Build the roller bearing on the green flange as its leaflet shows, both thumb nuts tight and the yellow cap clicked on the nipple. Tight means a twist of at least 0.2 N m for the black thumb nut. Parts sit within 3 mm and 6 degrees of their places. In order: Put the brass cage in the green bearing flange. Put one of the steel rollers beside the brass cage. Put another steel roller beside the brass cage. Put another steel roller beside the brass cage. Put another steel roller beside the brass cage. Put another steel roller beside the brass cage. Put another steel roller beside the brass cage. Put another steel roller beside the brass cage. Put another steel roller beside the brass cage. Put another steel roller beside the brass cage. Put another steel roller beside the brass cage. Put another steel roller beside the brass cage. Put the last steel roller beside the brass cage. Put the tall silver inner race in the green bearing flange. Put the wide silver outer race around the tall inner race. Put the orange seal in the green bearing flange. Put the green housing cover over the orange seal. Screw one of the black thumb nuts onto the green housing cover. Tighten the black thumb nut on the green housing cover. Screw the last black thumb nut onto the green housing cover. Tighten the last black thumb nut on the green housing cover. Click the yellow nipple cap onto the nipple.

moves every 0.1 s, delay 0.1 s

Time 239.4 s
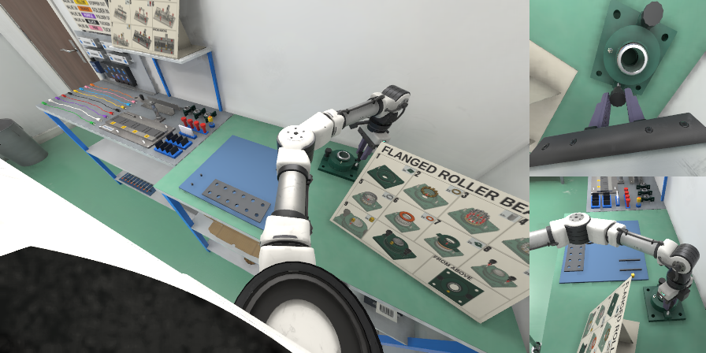C550 R602626381500600500486500599026e523576336 E526550

R500500500
hold
hold
hold
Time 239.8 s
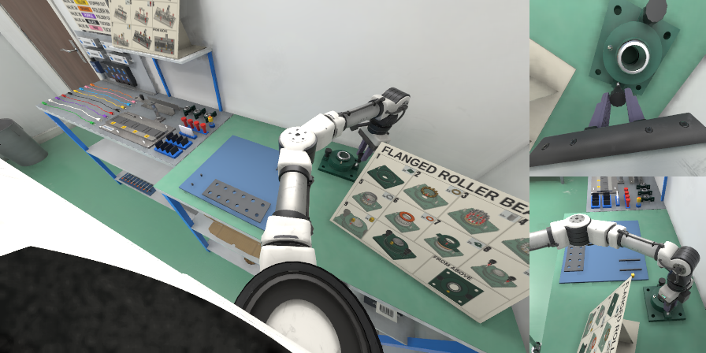C550 R602626381500600500486500599026e523576336 E526550

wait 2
R500502500
R500503501
R499505501
R499506501
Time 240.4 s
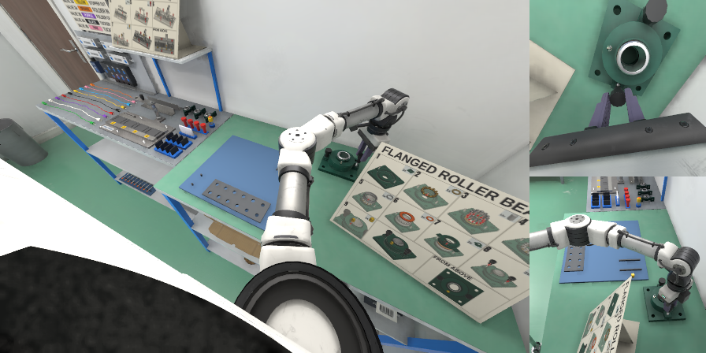C550 R602627381500600500486500599026e523576336 E526550

R499506500
R500506500
R500506500
R500506500
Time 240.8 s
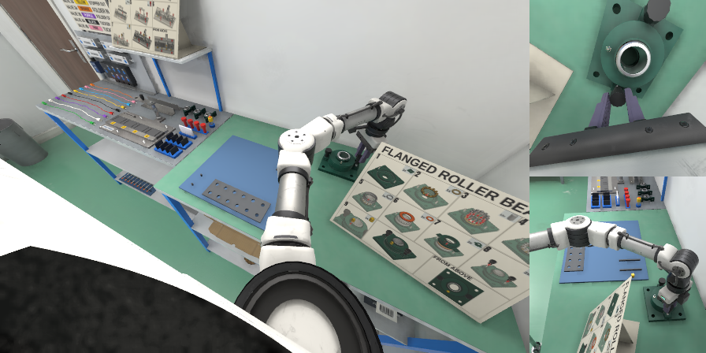C550 R602630381500600500486500599026e523578336 E526550

R500506500
R500506500
R500505500
R500500500
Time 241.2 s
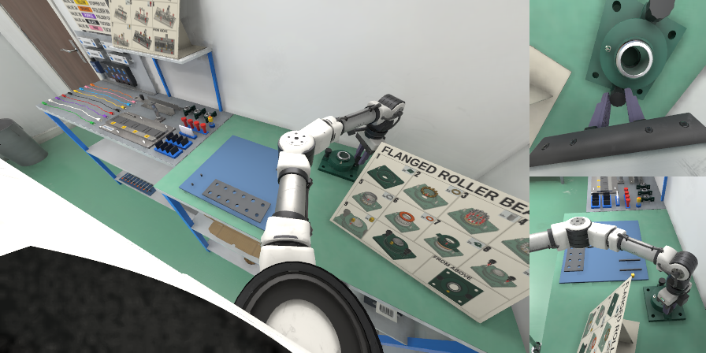C550 R602631381500600500486500599026e523579337 E526550

hold
hold
hold
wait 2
R500501500500523500500
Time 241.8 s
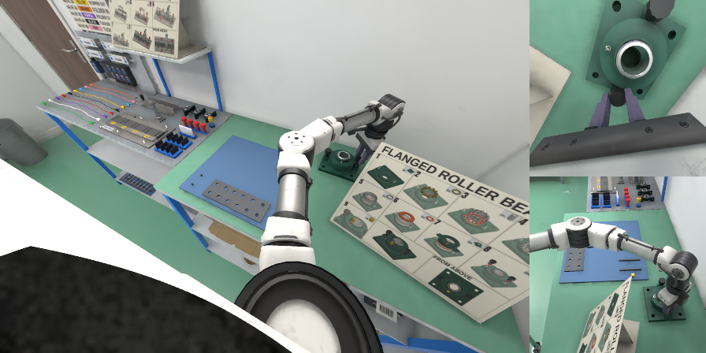C550 R602631381500600500486500599026e523579336 E526550

R500501500500545500500
R500501500500556500500e499498500
R500502500500557500500
R500502500500558500500
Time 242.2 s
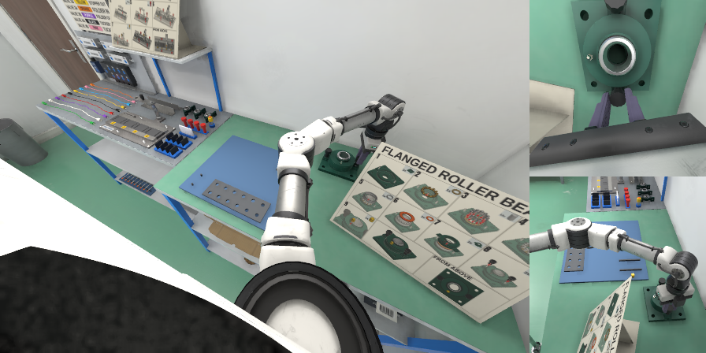C550 R602630381500600500554500584026e523578336 E526550

R500502500500558500500e499499500
R500502499500557500500
R499502499500557500500
R499502499500557500500e499499501
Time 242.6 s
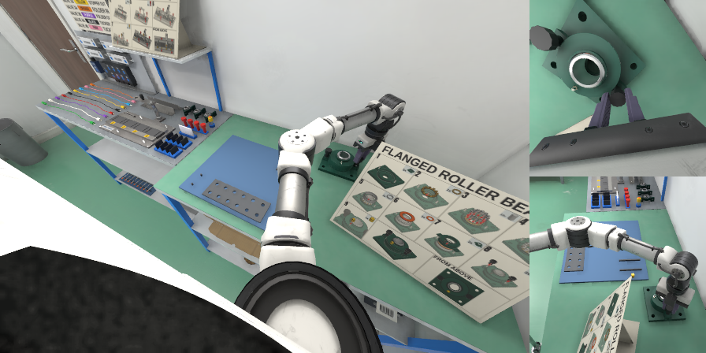C550 R602631381500600500596500529026e523578336 E526550

R499502499500557500500
R499502499500558500500
R499502499500558500500e499499501
R499502499500557500500
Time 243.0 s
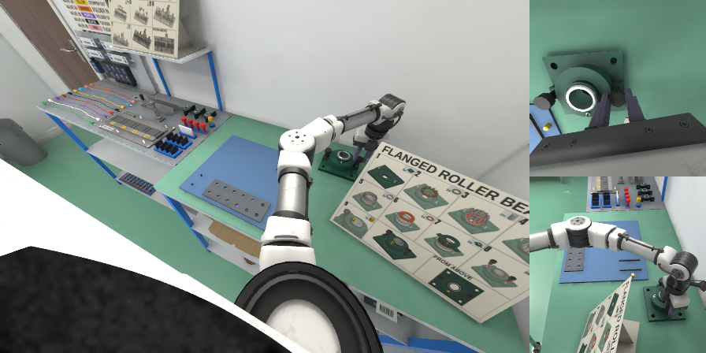C550 R602631381500600500581500441026e523578336 E526550

R499502499500557500500
R499502499499557500500e499501500
R498502499499557500500
R498502500500557500500
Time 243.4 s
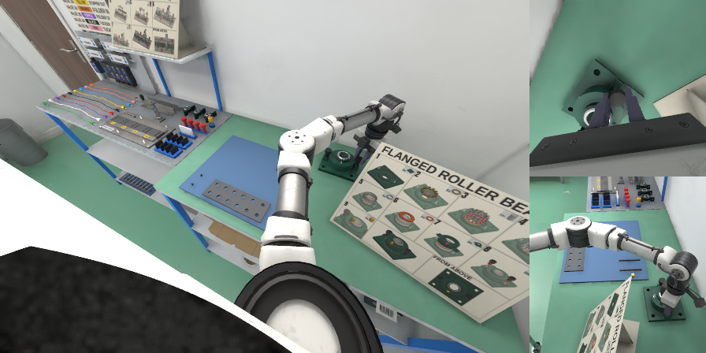C550 R602631381500600500513500401026e523577336 E526550

R498502500500558500500e499500501
R498502500500558500500
R498502500500557500500e499499501
R499502500500557500500
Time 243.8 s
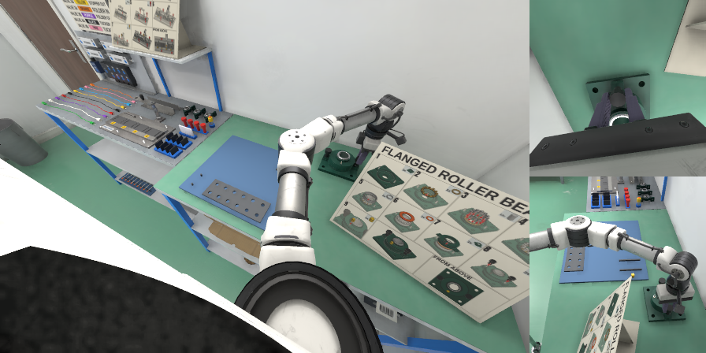C550 R602631381500600500444500417026e523578336 E526550

R499502500500557500500e498500500
R499502500500557500500
R499502501500557500500e499500500
R499502501500557500500
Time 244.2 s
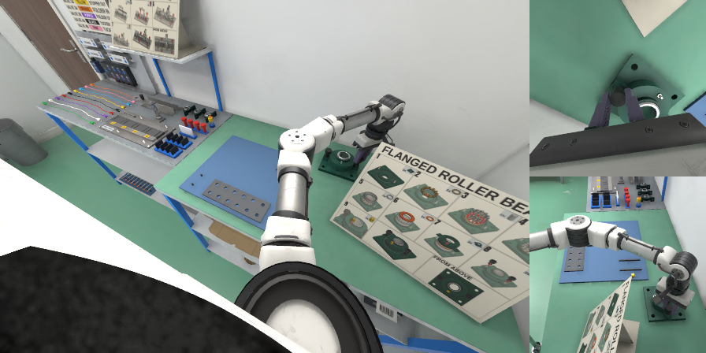C550 R602631381500600500401500483026e523577336 E526550

R499502501500557500500e498499501
R499502501500557500500
R499502501500554500500
R499502501500535500500
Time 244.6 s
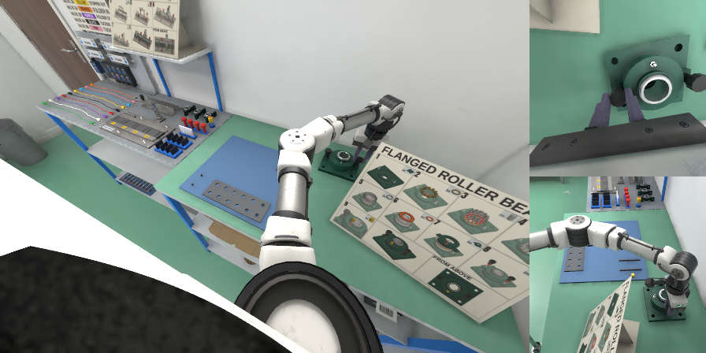C550 R602631381500600500426500567026e523578336 E526550

R500502501500514500500
hold
hold
R500500500500500500500
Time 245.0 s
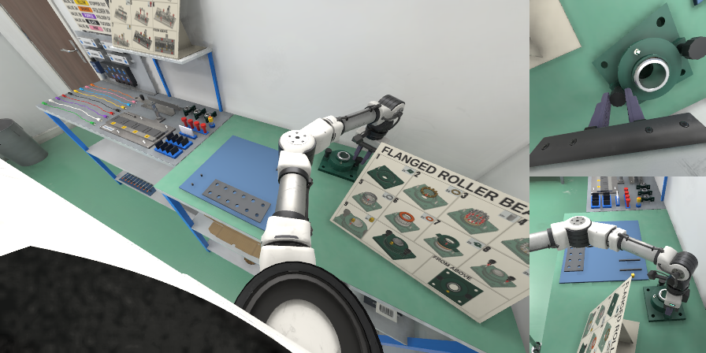C550 R602631381500600500435500576026e523578336 E526550

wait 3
R500500500500500500515
R500500500500500500509
hold
hold
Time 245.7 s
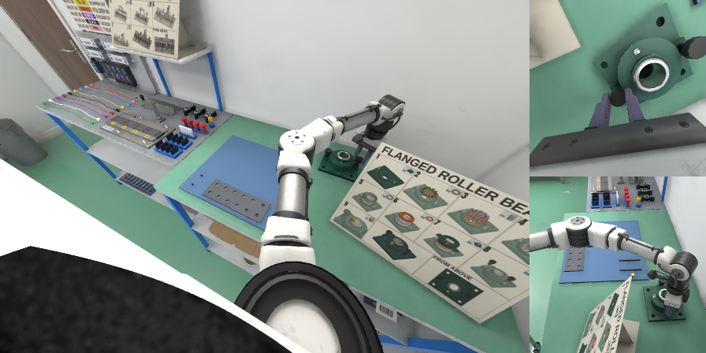C550 R602631381500600500435500576036e523578336 E526550

R500501500500498500500
R500501500500481500500
R500501500500459500500
R500500500500446500500e499500500
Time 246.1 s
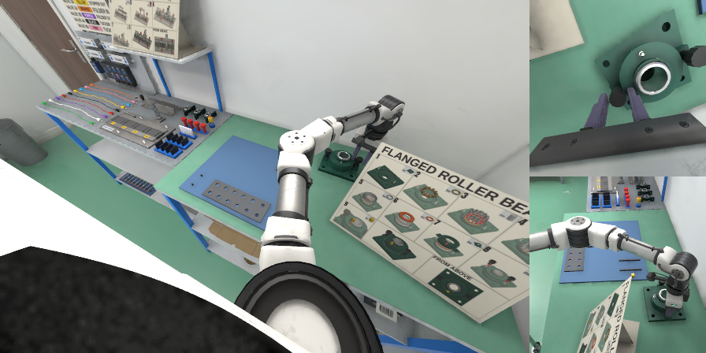C550 R602632381500600500412500547035e523579336 E526550

R500501500500443500500
R500500501500443500500
R500500500500443500500e499499500
R500500500500443500500
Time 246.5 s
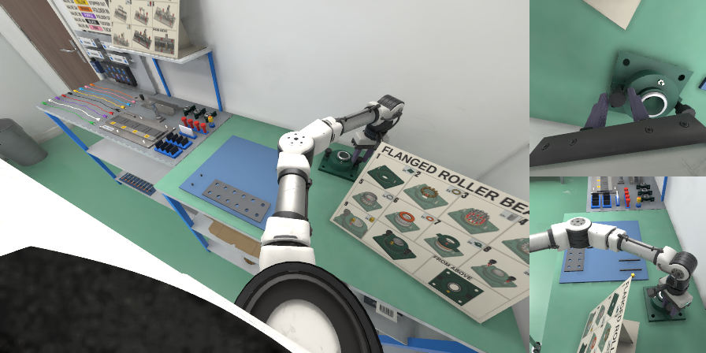C550 R602632381500600500405500468035e523579336 E526550

R500500500500442500500
R500500500500442500500e500502500
R500500500500443500500
R500500500499443500500e500499500
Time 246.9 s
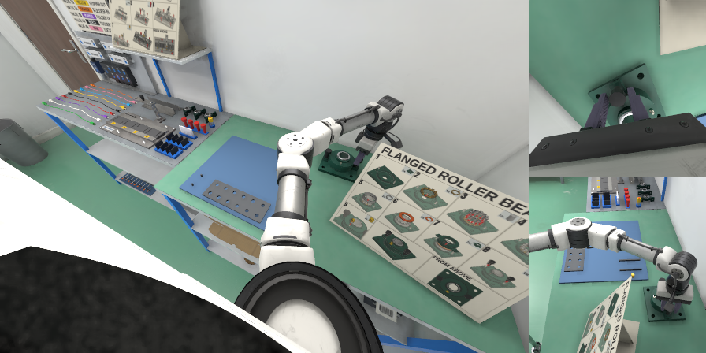C550 R602632381501600500458500409035e523580336 E526550

R500501500499443500500
R500499500500443501500
R500499500500443501500e500500499
R500500499500442500500
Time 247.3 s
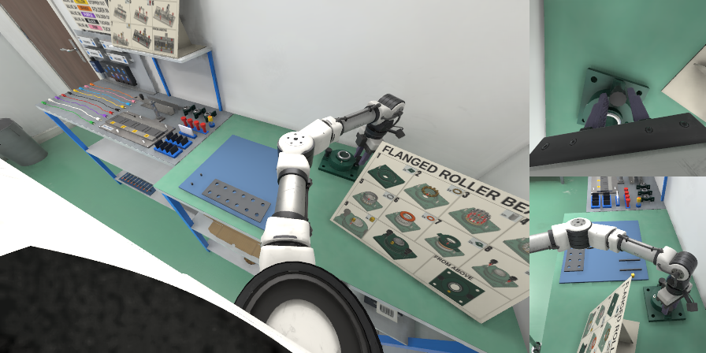C550 R602632381500600500538500407035e523580336 E526550

R500500500500442500500
R500501500499443500500e501502500
R500500500499443500500
R500499500500443500500e500501500
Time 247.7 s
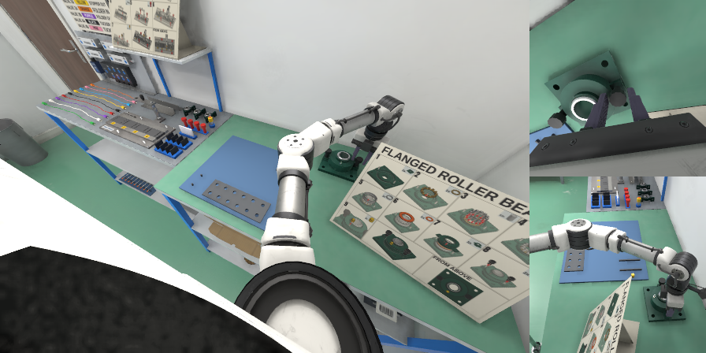C550 R602631381500600499593500464035e523581336 E526550

R500499500500442500500
R500500500500442500500e499499500
R500501500500443500500
R500500500500443500500
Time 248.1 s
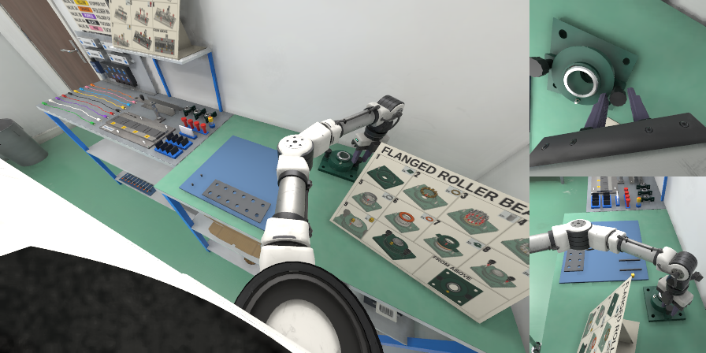C550 R602632381500600500594500534035e523581336 E526550

R500500500500443500500e501503500
R500500500500443500500
R500500500500442500500e500501500
R500500500499442500500
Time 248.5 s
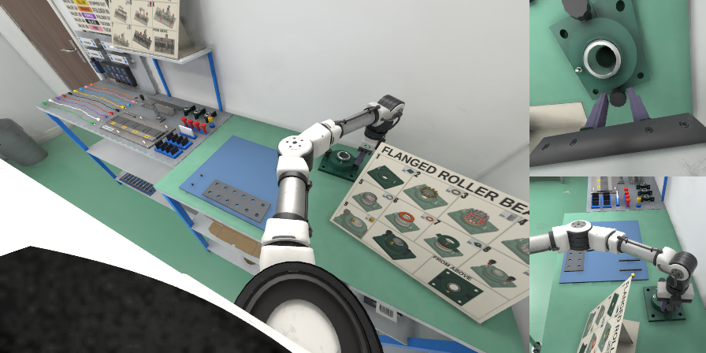C550 R602632381500600500539500592035e523583336 E526550

R500500500499444500500e501500500
R500500500500461500500
hold
R500499500500497500500
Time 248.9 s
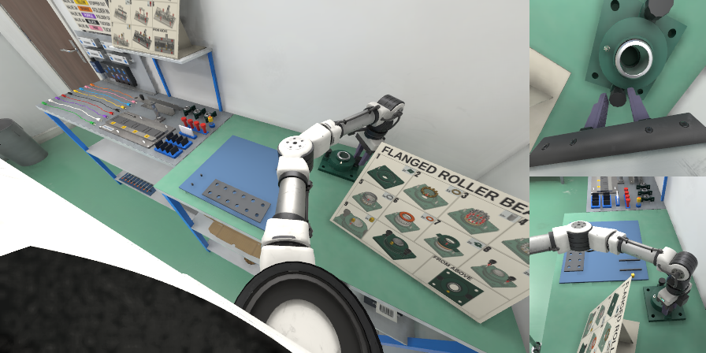C550 R602631381500600500485500599035e524582336 E526550

R500500500500500500484
hold
hold
hold
hold
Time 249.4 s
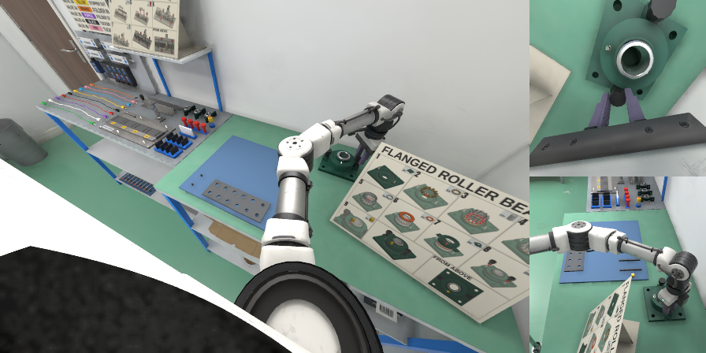C550 R602631381500600500485500599026e524582336 E526550

hold
R500500500500501500500
R500500500500518500504
R500500500500540500500
R500500500500554500500e500498500
R500500500500557500500
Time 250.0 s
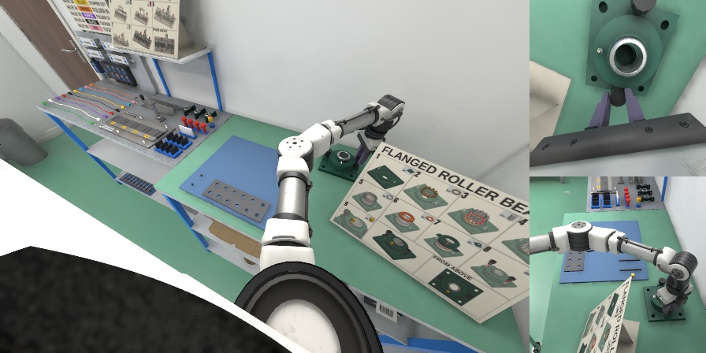C550 R602631381500600500521500598026e524582336 E526550

R500500500500557500500e499496500
R500500500500557500500
R499500500500558500500
R499500500500558500500e498496500
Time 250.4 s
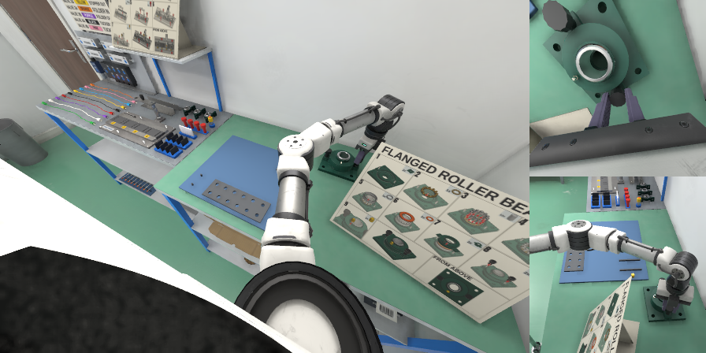C550 R602631381500600500590500543026e524582336 E526550

R499500499500558500500
R499500499500557500500
R499500499500557500500e498499500
R499500499500557500500
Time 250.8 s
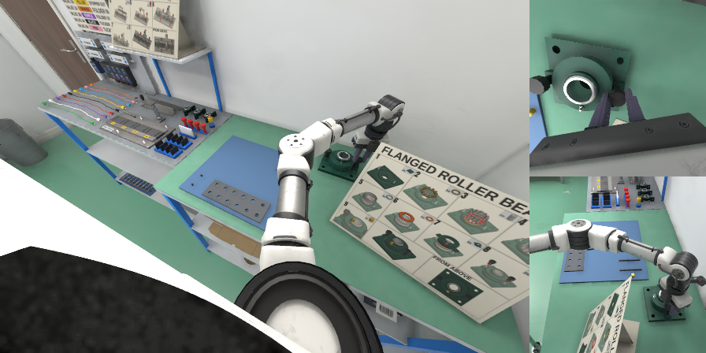C550 R602631381500600500593500463026e523581336 E526550

R499500499500558500500e497496500
R499500499500558500500
R499501500500557500500
R499501500500557500500e499500500
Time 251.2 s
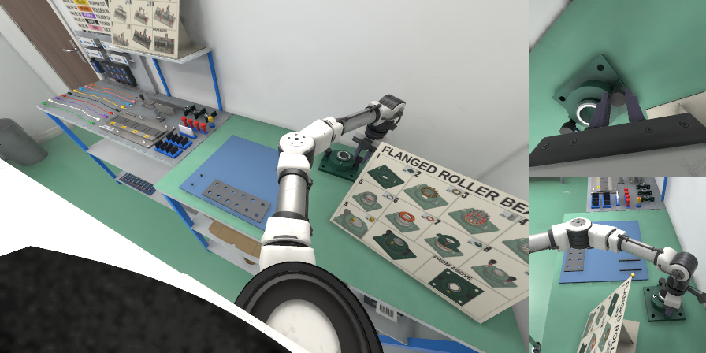C550 R602631381500600500546500411026e523579336 E526550

R499501500500557500500
R499501500500558500500e498498500
R499501500500558500500
R499501500500557500500
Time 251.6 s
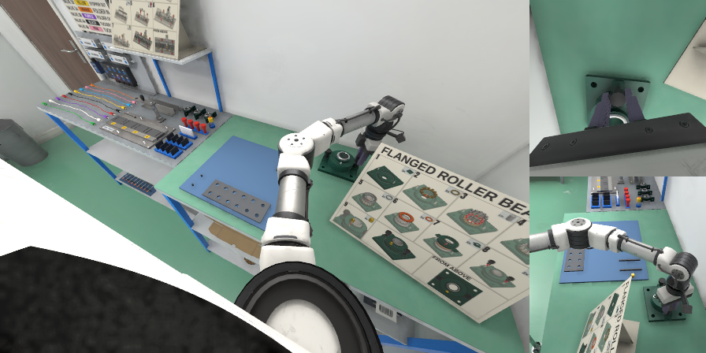C550 R602632381500600500457500410026e523580336 E526550

R499501500500557500500e498499500
R499501500500557500500
R499501500500557500500e498498500
R499501500500558500500
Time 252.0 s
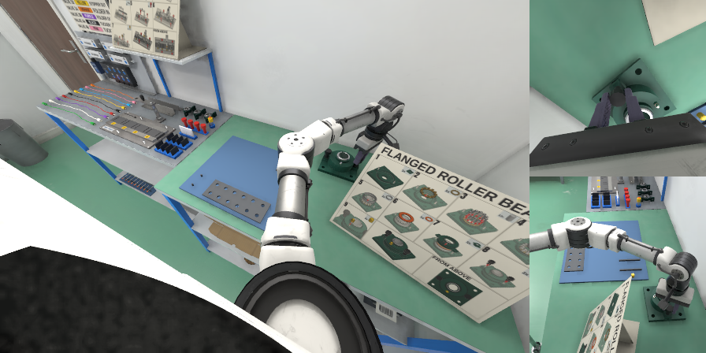C550 R602632381500600500405500469026e523580336 E526550

R499501500500558500500
R499501500500557500500e500497501
R499501500500557500500
R499501500500556500500
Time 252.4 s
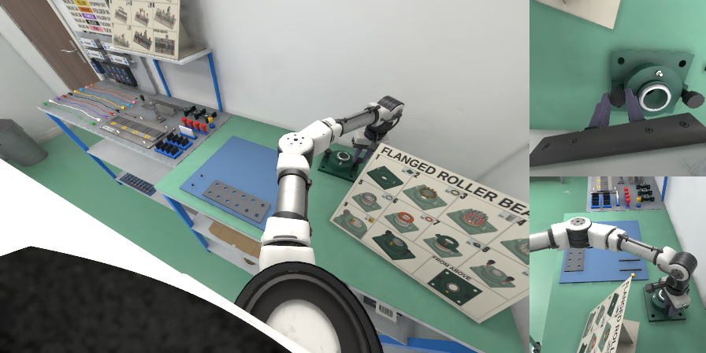C550 R602631381500600500412500548026e523578337 E526550

R499501500500539500500
R499501500500518500500
hold
hold
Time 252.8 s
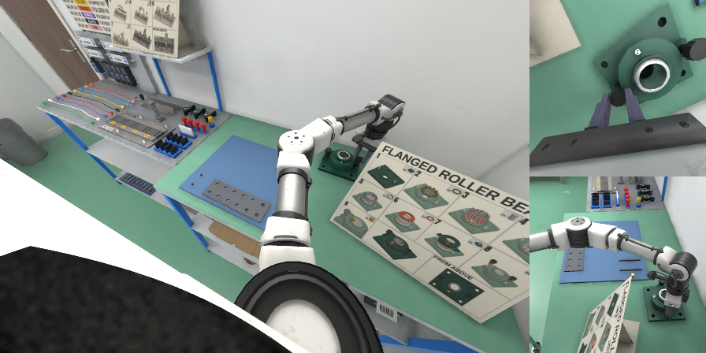C550 R602631381500600500435500576026e523578336 E526550

R500500500500500500500
hold
hold
hold
R500500500500500500515
R500500500500500500509
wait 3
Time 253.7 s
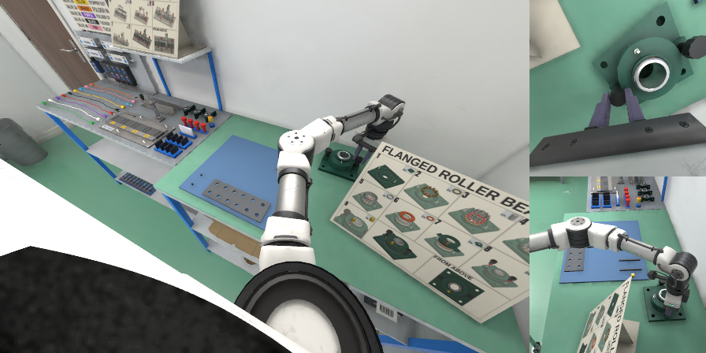C550 R602631381500600500435500576034e523578336 E526550

hold
R500500500500499500500
R500500500500485500500
R500500500500463500500
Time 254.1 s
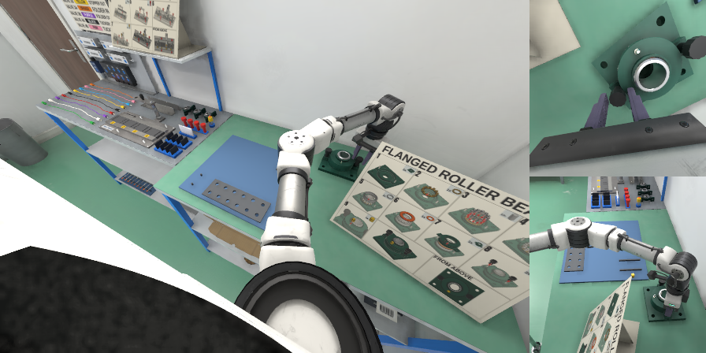C550 R602631381500600500434500575035e523579336 E526550

R500501500500448500500e500502500
R500501500500443500500
R500500500500443500500
R500500500499443500500e501500500
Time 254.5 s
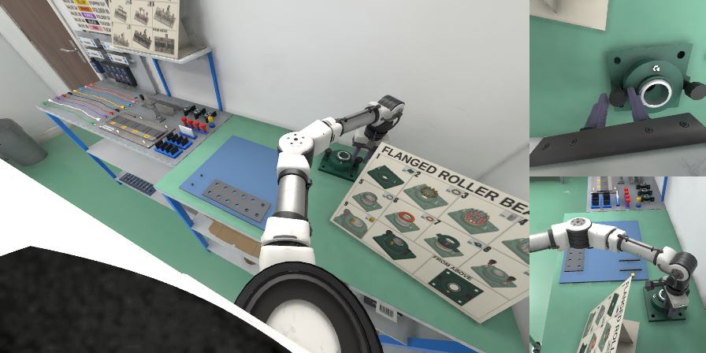C550 R602632381500600500401500512035e523581336 E526550

R500500500500443500500
R499500500500442500500e500499501
R499500500500442500500
R500500501500442500500e500500500
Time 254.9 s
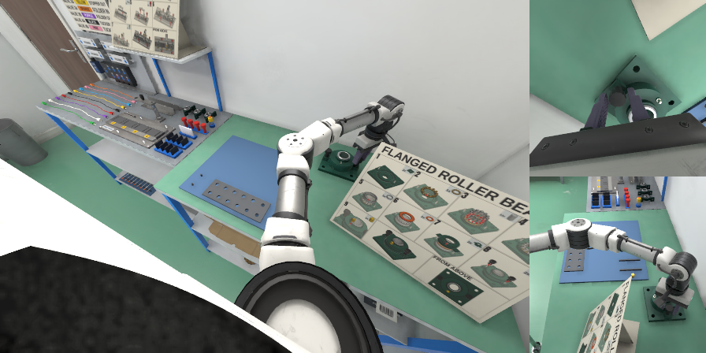C550 R602632381500600500430500428035e523580336 E526550

R500500500499443500500
R500500500499443500500
R500500499499443500500e500501500
R501500500500443501500
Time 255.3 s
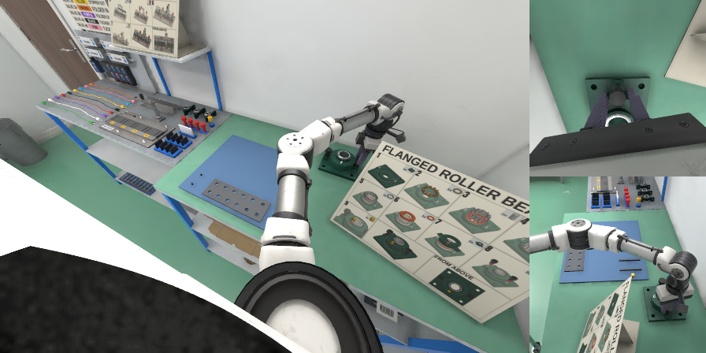C550 R602631381501600499504499400035e523581336 E526550

R500499500500443501500
R500500500500442500500e499500500
R499501500500442500500
R500500500500443500500
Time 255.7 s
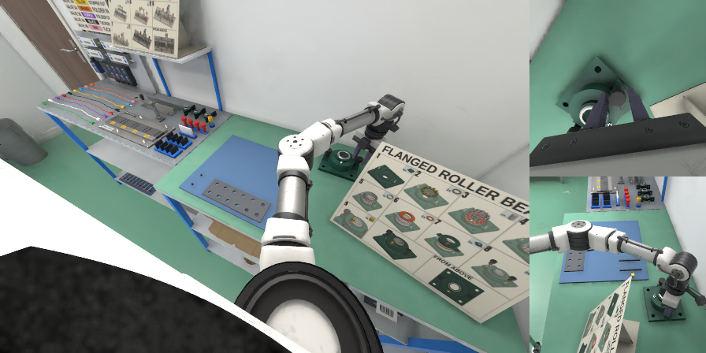C550 R602631381500600500569500427035e523581336 E526550

R501500500500443500500e502502500
R500500500500443500500
R499500500500442500500
R500500500499442500500e500503499
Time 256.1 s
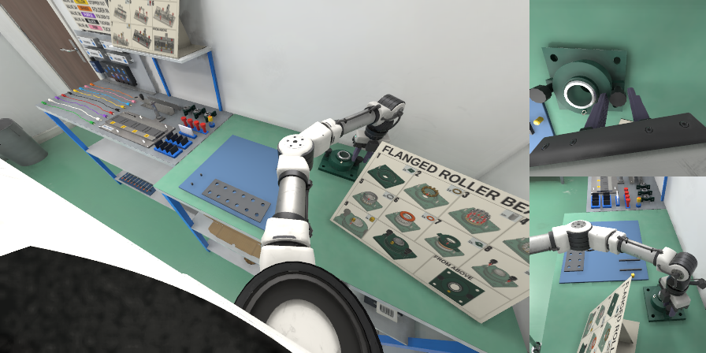C550 R602631381500600500599500511035e523582336 E526550

R500500500499443500500
R500500500500443500500e499499500
R500501500500443500500
R500500500500443500500
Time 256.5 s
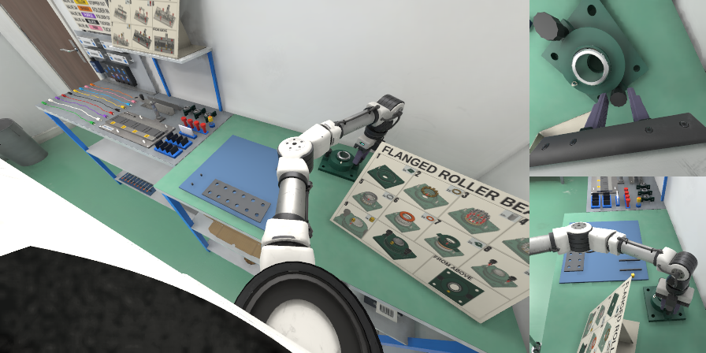C550 R602631381500600500568500573035e523583336 E526550

R500500500500443500500e501504500
R500500500500443500500
R500500500500456500500
R500500500500478500500
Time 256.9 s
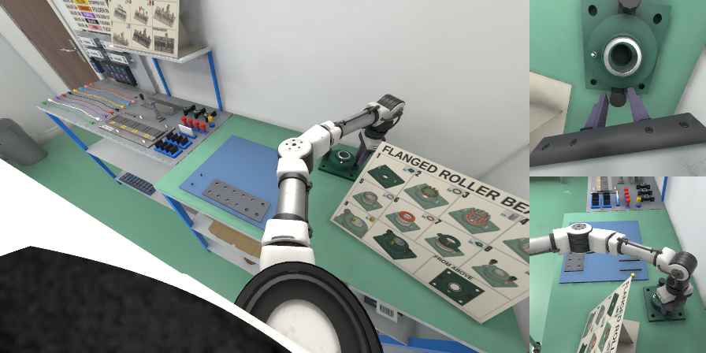C550 R602631381500600500490500599035e524585336 E526550

hold
R500500500500500500484
hold
hold
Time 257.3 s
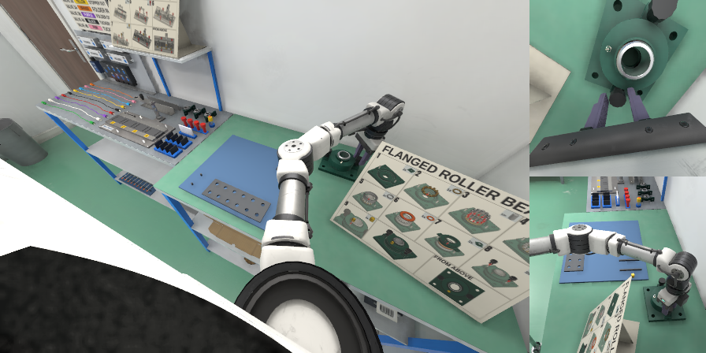C550 R602631381500600500485500599035e524585336 E526550

hold
hold
hold
hold
R500500500500514500500e501496501
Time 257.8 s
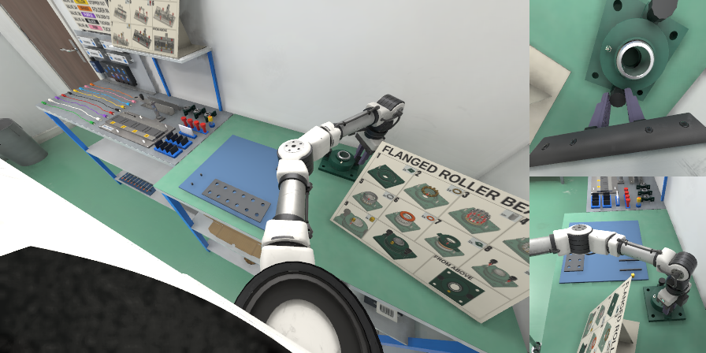C550 R602631381500600500485500599026e524585336 E526550

R500500500500536500504
R500500500500552500500
R500500500500557500500e498494500
R500500500500557500500
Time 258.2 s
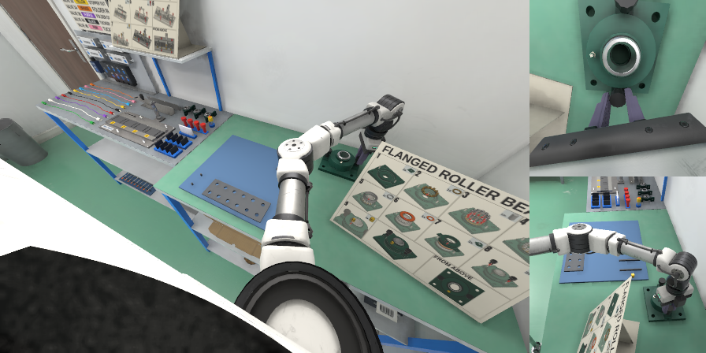C550 R602631381500600500537500593026e524583336 E526550

R500500500500557500500
R500500499500558500500
R500500499500558500500e499498500
R500500499500558500500
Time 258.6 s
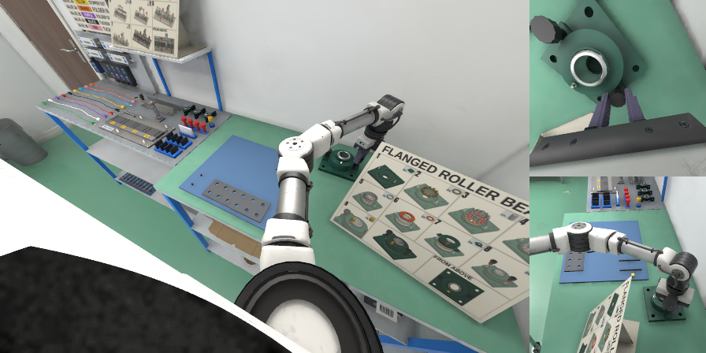C550 R602631381500600500593500537026e524583336 E526550

R499500499500557500500e497496500
R499500499500557500500
R499500499500557500500
R499500499500558499500e498498501
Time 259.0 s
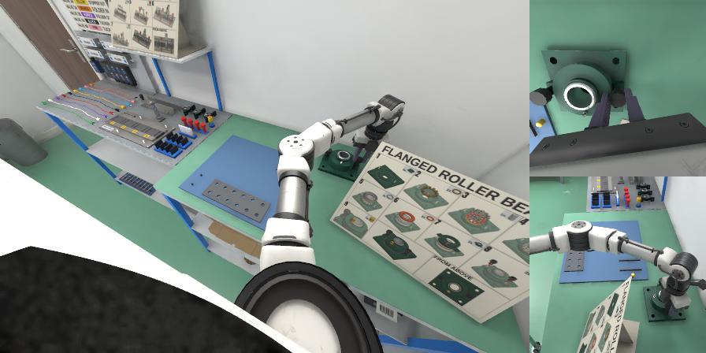C550 R602631381500600500586500449026e524582336 E526550

R499500499500558499500
R498500499500557500500
R498500499500557500500e499497501
R498500499500557500500
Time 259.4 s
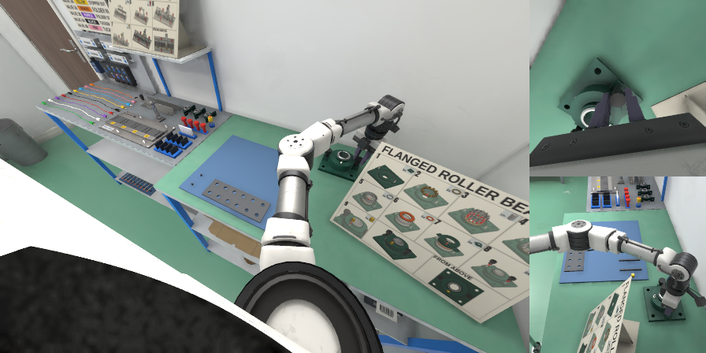C550 R602632381500600500531500405026e523581336 E526550

R498500500500557500500
R498500500500558500500e498499500
R498500500500558500500
R498500500500557500500e497496500
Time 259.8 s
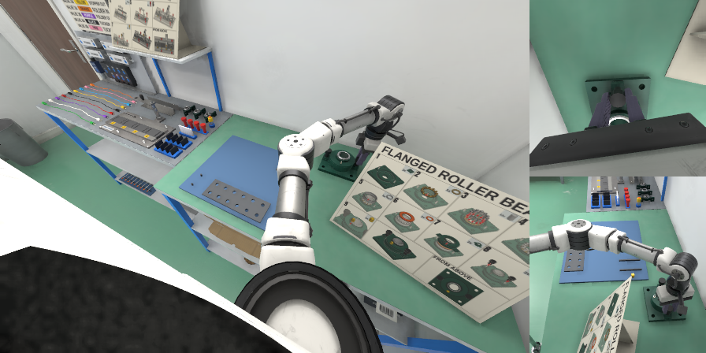C550 R602632381500600500443500418026e523581336 E526550

R498500501500557500500
R498500501500557500500
R498500501500557500500e499500500
R499500501500557500500
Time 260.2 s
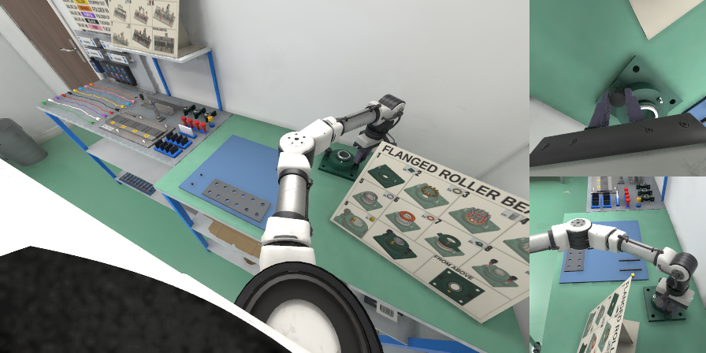C550 R602631381500600499401500485026e523579336 E526550

R499500501500557499500e497496500
R499500501500557499500
R499500501500557499500
R499500501500544499500
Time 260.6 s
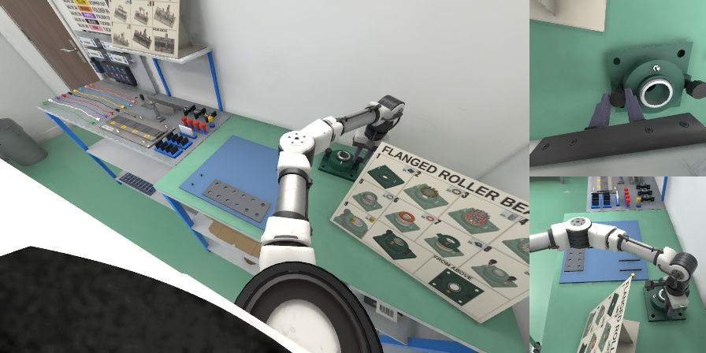C550 R602632381500600500415500553026e523579336 E526550

R500500501500522499500
hold
hold
R500500501500499499515
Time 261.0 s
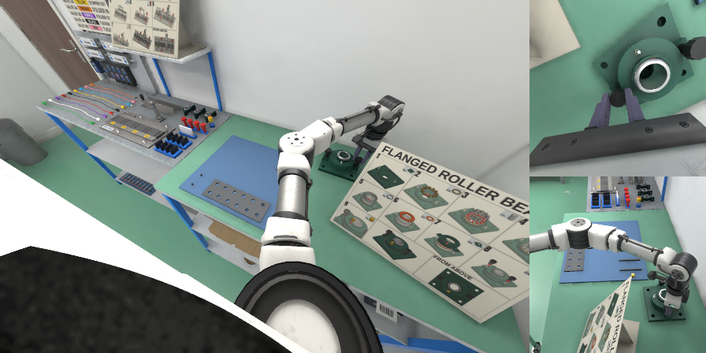C550 R602632381500600500435500576026e523579336 E526550

R500500501500499499509
hold
hold
hold
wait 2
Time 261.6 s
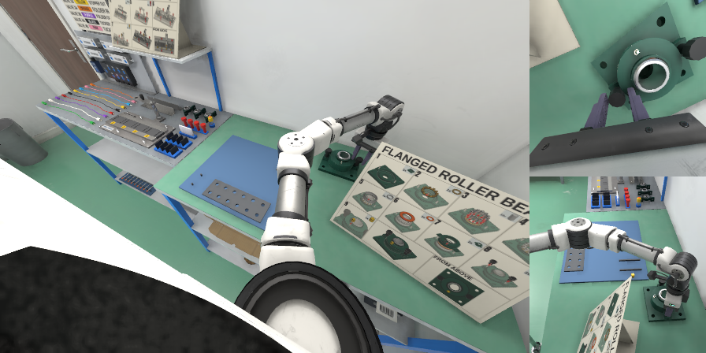C550 R602632381500600500434500576035e523580336 E526550

R500500499500486500500
R500500500500464500500e499498500
R500500500500448500500
R500500500500443500500
